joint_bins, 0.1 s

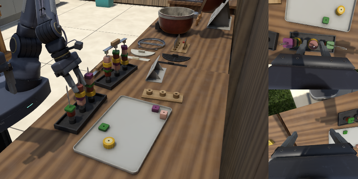R joints -10 12 7 90 -21 85 20, 422 -201 252, 0 0 -100, 0 100 0, 110. L joints -15 17 14 120 -54 45 -108, 432 115 128, 41 6 -91, 14 -99 0, 43. Torso joints 458. Base. Camera 1011 -494 627, -41 74 -54, 88 48 0

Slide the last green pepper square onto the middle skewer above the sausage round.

128 128 128 128 128 128 128 255 125 127 129 119 134 140 129 100 128 128 128 128
